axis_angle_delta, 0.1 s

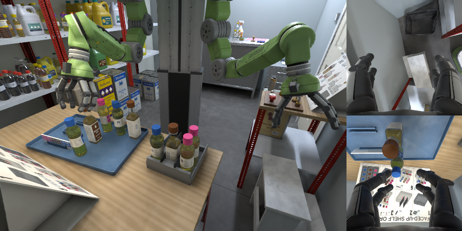R 516 -237 203, 42 -4 -91, 10 99 0, 53, tips 18 -35 147, 18 35 146, -18 35 146, -18 -34 146. L 421 484 173, 33 27 -91, -45 -80 -40, 126, tips 18 74 147, 18 -74 147, -18 -74 147, -18 74 147. Base. Camera 942 193 472, -83 -19 -52, -22 98 -1

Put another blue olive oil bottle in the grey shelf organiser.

right position: 0.2 -2.3 -1.8; rotation: -0.84 -0.32 -0.44 0.5; gripper: 5.4; thumb: 0.0 0.0 0.0; ring: 0.0 0.0 0.0
left position: 0.0 0.0 0.0
base: 0.0 0.0 0.0
